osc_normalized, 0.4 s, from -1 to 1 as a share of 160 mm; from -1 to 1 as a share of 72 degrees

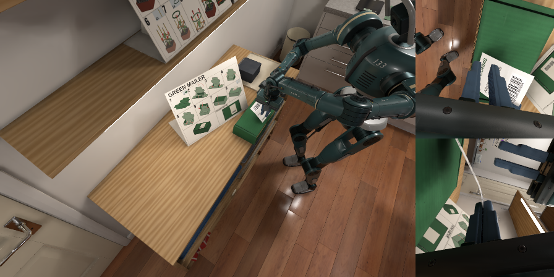R 532 -42 988, 66 75 0, -36 32 88, 0. L 527 54 1001, 0 -1 -100, 75 -66 0, 12. Base. Camera 875 707 1863, -6 -53 -85, -99 11 0

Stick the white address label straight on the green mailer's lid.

[0.003, 0.009, -0.002, 0.000, 0.000, 0.000, 0.99, 0.000, 0.000, 0.000, 0.000, 0.000, 0.000, 0.77, -0.001, -0.002, 0.000]
